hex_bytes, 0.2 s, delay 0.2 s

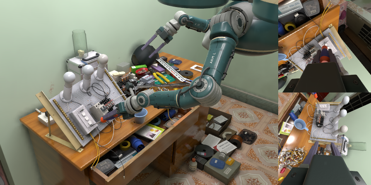R 41 477 1197, -71 69 -15, -69 -63 35, 42. L -124 635 866, -67 64 38, -71 -39 -59, 25. Camera 909, 0 51 86, 100 0 0

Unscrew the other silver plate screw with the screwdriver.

80080080080080080078480380A7FD8137DBDB5FFF
